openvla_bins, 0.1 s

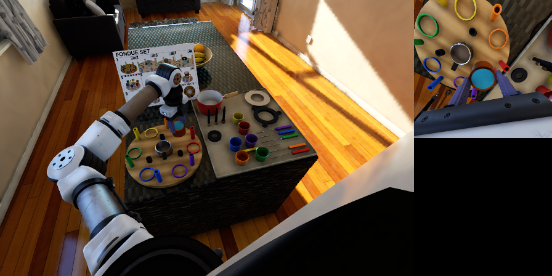R -119 -53 767, 0 65 76, 50 -66 56, 57. Base. Camera 1434, 0 -65 -76

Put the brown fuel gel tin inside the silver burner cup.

113 137 128 128 128 128 105 128 128 128
